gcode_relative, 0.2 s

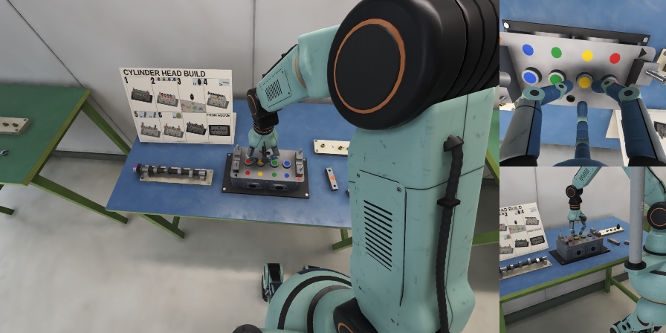R 421 198 131, -2 -2 -100, 42 91 -3, 34, tips 0 -26 147, 21 12 146, -22 12 146. Base. Camera 38 215 736, 49 3 -87, 7 -100 0

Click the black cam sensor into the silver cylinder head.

G91 G1 X29.5 Y-27.5 Z16.9 A0.1 B-0.1 C0.5 S34.3
M100 (middle) 1.1 0.5 0.0
